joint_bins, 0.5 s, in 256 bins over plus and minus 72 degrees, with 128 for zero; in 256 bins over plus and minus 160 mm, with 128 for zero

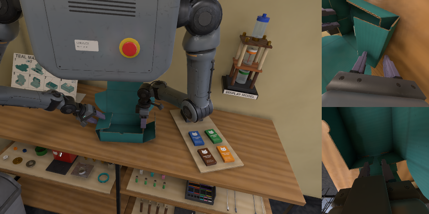R joints -1 14 -25 87 -48 -74 -11, 338 -143 81, 1 -1 -100, 100 -9 1, 36. L joints 1 36 -48 87 -20 -10 80, 366 101 85, 38 -60 -70, 6 78 -63, 47. Torso joints 681. Base. Camera -571 -55 836, 81 -15 -57, -12 -99 10

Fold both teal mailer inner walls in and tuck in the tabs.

128 128 128 128 128 128 128 108 126 124 125 134 139 113 120 128 128 128 128 128
